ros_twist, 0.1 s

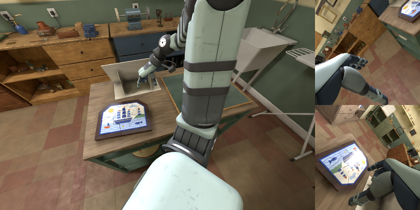R 367 -357 204, 0 0 -100, 65 76 0, 52, tips 13 -5 105, 12 83 105, 5 36 62, -8 33 56. L 423 377 275, 1 0 -100, -87 50 -1, 81, tips 13 10 103, 18 -89 104, 3 -90 105, -11 -90 102. Base. Head -55 53. Camera 94 -61 565, 35 -50 -80, -82 -58 0

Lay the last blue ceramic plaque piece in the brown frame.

finished: true
